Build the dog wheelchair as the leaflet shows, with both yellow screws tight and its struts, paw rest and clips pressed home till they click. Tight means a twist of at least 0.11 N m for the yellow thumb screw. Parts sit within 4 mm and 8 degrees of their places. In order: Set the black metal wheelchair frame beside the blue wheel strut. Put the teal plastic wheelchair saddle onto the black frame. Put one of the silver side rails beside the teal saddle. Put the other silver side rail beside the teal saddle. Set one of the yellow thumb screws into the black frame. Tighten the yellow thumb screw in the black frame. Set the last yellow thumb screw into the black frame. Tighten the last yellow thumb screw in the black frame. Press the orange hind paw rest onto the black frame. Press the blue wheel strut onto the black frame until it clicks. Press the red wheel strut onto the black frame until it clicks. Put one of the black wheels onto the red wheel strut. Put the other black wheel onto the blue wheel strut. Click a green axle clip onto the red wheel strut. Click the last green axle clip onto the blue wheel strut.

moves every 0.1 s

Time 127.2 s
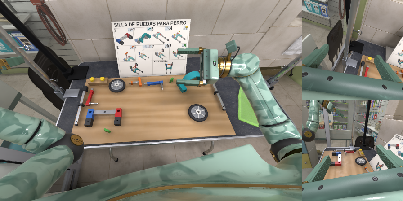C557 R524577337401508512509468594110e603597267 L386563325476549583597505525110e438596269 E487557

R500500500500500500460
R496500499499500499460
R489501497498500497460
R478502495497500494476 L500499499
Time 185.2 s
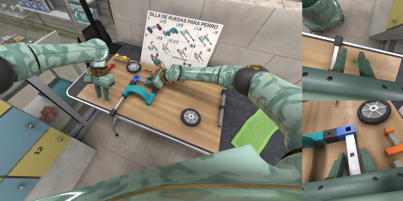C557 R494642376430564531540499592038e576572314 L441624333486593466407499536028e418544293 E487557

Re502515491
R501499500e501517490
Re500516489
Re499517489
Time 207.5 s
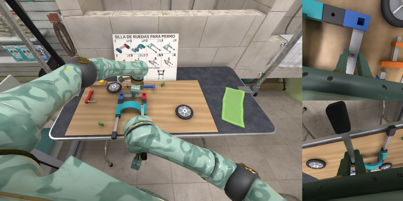C550 R494621307497591542400500494011e558596261 L470646380474596500496499600022e446561328 E522550

hold
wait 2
R500510499499500500500
R499522498497501500500
R499535497494502500500
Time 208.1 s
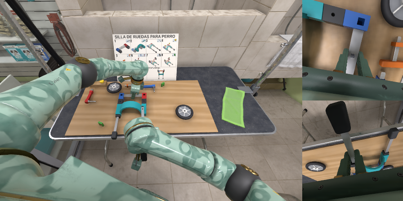C550 R494626306498591541400500495011e559597260 L470646380474596500496499600022e446561328 E522550

R499542497493502500500
R499538498495501500500
R499530501497500500500
R500520501
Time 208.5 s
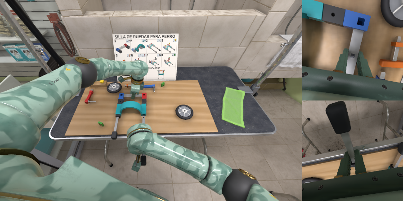C550 R493642306499594533400500497011e558599258 L470646380474596500496499600022e446561328 E522550

R500512501
R500505501
hold
hold
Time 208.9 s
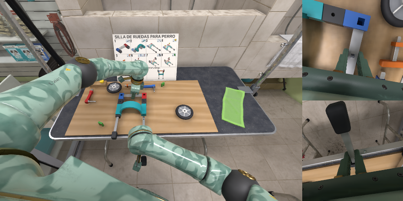C550 R493646307499594533400500497011e558599257 L470646380474596500496499600022e446561328 E522550

hold
hold
R499499502
R499499503
R499500504500501500500
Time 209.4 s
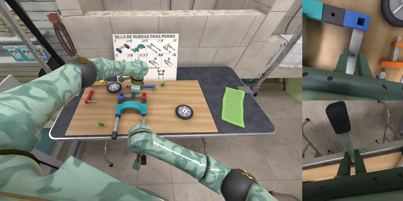C550 R493646307499594533400500497011e558599258 L470646380474596500496499600022e446561328 E522550

R500501505
R500500505e500496505
R500499504
R500499505
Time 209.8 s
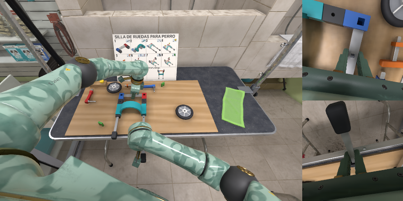C550 R493646310499594533400500498011e557597259 L470645380474596500496499600022e446561328 E522550

R500499505
R500499505
R500498504
R500498504501500500500
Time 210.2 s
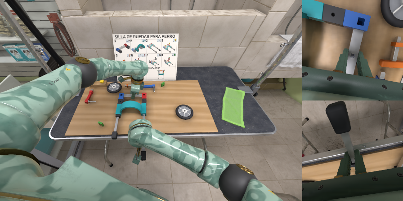C550 R493646312499595532400500497011e557596260 L470645380474596500496499600022e446561328 E522550

R500499503
hold
hold
hold
R499499507
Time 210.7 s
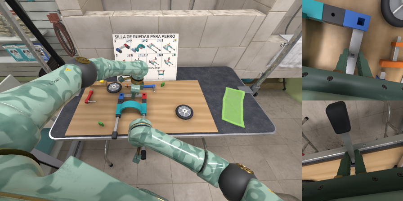C550 R493646313499594533400500497011e556596261 L470645380474596500496499600022e446561328 E522550

R499499515
R499499521
R500499525
R500499527
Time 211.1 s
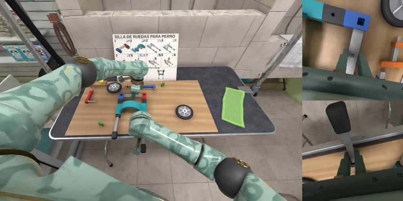C550 R493646321499595533400500498011e553593264 L470645380474596500496499600022e446561328 E522550

R499498527
R499498523
R499499519
R499498516
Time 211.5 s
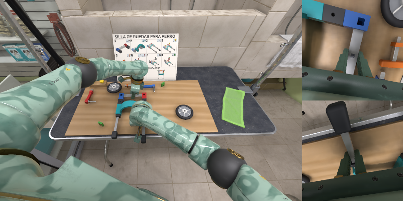C550 R493646332499595532400500498011e548588268 L470645380474597500496499600022e446561328 E522550

R500498512
R500498509502499500500
R499498507
R499498504
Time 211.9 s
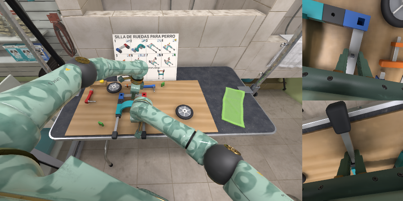C550 R493646336499595532400500497011e545585270 L470645380474597500496499600022e446561328 E522550

hold
hold
R499498502
R499498504
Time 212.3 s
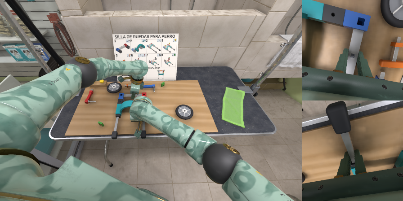C550 R492646337500595533400500498011e545585270 L469645381474597500496499600022e446561328 E522550

L500500499
R500498501
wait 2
R500499501501500500517 L500500499501501500516
hold
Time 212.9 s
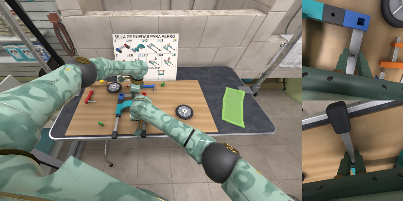C550 R492646337500595533400501498011e544584270 L469645381474597500495499600023e446560328 E522550

R500499500
hold
R500499499 L500498500
R500495498 L501495500
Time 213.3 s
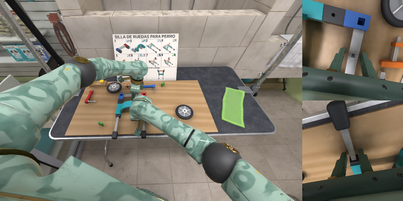C550 R492645338499594533400500497028e544584270 L469645380474597500496498600038e445560328 E522550

R500490497 L501490500
R501482496e508497504 L502482499
R501475495 L503475499
R500469495499500500500 L503472500
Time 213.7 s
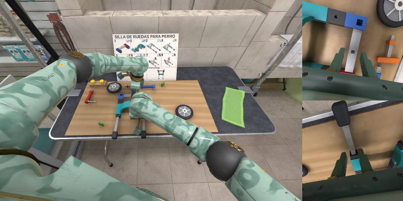C550 R492638336499594534400500497028e547583271 L470638380474597501496498600038e443556329 E522550

R500466496 L503474500
R500464497 L502480500e498486503
R501464498 L501487500
R500471499 L501493500
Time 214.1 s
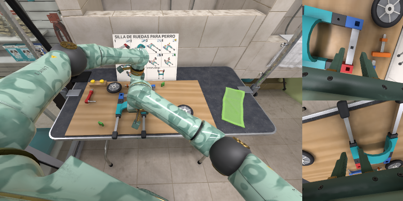C550 R493623335499594533400500497028e549581273 L471630381474597501496498600038e441550330 E522550

R500481500
R500490500
hold
hold
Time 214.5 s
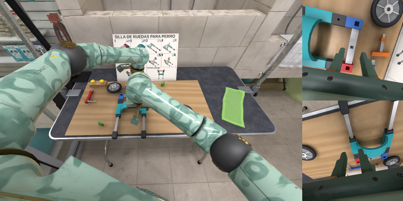C550 R493618335499595533400500497028e549579274 L471629381474597500496499600038e441550330 E522550

hold
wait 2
B503508499
B509520499
L498501501500500500500 B514531498
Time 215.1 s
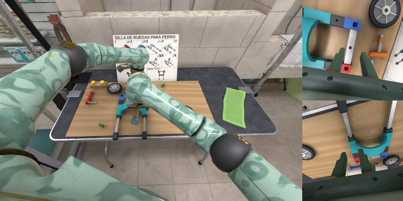C550 R492617336499594533400500497028e548579276 L471629381474597501496498600038e440550331 E522550

B517537498
B517537498
B513530499
B507517499
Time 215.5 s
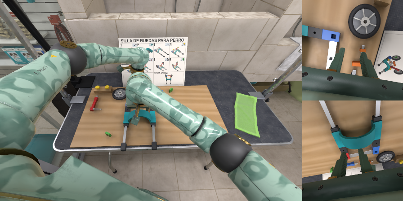C550 R493618335499595532400500497028e548579275 L472629380474597500496499600038e440550331 E522550

hold
R502498497
hold
hold
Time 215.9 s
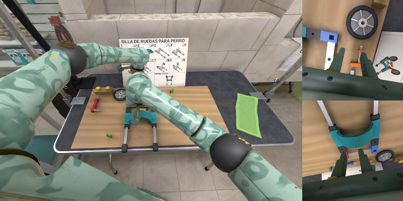C550 R492618335499595533400500497028e548579275 L471629381474597501496498600038e440550331 E522550

hold
hold
hold
hold
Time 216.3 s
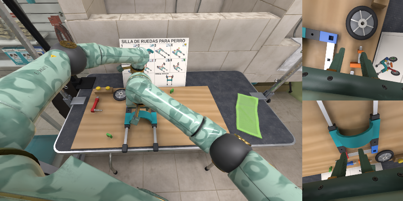C550 R492618335499595533400500497028e549579274 L471629381474597501496498600038e441550330 E522550

hold
R500500499500497499510 L499499500501497500506
R501500498500494497500 L497499500502494500500
R502501497500490495500 L494499501503489499500
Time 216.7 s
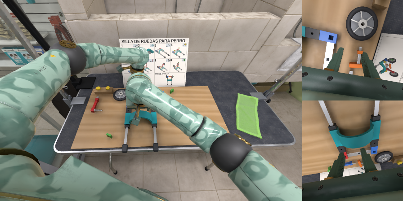C550 R493618335499595532400501494038e549579274 L471629381474597501493497600044e440550330 E522550

R503502496501487493500 L492498502504485499500
R504503495501484492500 L492498502504483499500
R503502495500483491500 L492498502504483499500
R503502495500483491500 L491498502505482499500
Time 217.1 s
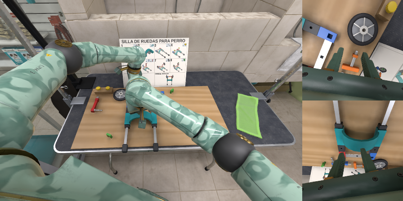C550 R494619333503594533405514471038e550579275 L467629382475597501468491594044e438549330 E522550

R503502495501483491500 L490498502505482499500
R504502495501483491500 L490499502505482499500
R504503495500483491500 L491499502505482499500
R503503495500483491500 L491498503504482500500
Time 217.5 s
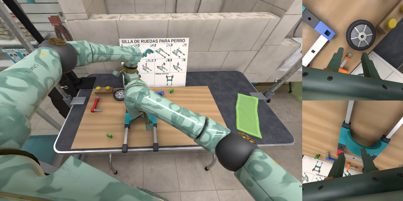C550 R496620331507593535419526448038e553578275 L463628383476597502444485581044e434548330 E522550

R503502495500483491500 L491498503504482500500
R504502495500483491500 L492498502505482499500
R504503495500483491500 L491498502505482499500e494494500
R503502495501483491500 L491498502505482499500
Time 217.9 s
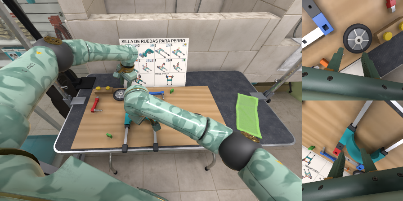C550 R497621329510592538439536429038e555578275 L459628384477597502424481562044e432546330 E522550

R503502496501483491500 L491498503505482499500
R503502496500483492500 L491498502505482499500
R503503495500483492500 L490498502505482499500
R503503495500483491500 L491498503505482499500
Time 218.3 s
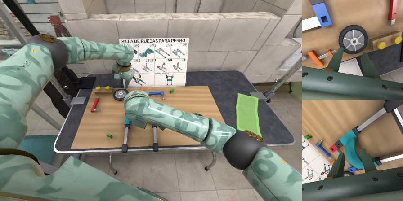C550 R498623327511591541464542417038e557578276 L455627385478597503410478537044e429545329 E522550

R503502495500483491500 L491498503505482499500
R503502495500483491500 L491498503504482499500
R503502496501483491500 L491499502504482499500
R503503496501483491500 L490499502505482499500
